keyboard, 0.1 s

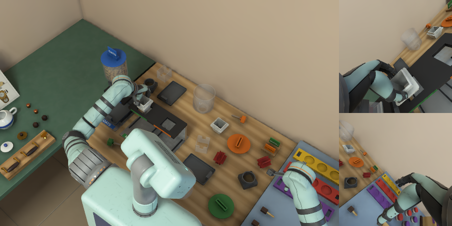R 411 1127 558, 0 100 0, 58 0 81, 81, tips 13 -10 103, 18 89 104, 3 90 105. L -126 1278 1021, 1 100 0, -61 0 -79, 45, tips 12 -10 104, 18 -68 105, 4 -69 105. Base. Camera 1478, -1 80 60, 100 1 0

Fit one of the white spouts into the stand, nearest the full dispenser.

L> x15
